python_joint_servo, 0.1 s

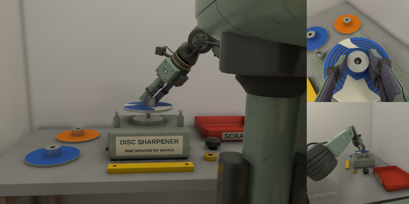R joints 45 107 -63 113 -81 65 25, 706 243 173, 44 57 -70, 79 -61 0, 44. Torso joints 604. Camera -129 240 304, 98 -1 -18, -1 -100 0
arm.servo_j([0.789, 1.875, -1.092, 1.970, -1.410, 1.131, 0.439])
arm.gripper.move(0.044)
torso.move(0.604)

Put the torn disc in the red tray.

arm.servo_j([0.782, 1.902, -1.054, 1.926, -1.371, 1.163, 0.419])
arm.gripper.move(0.031)
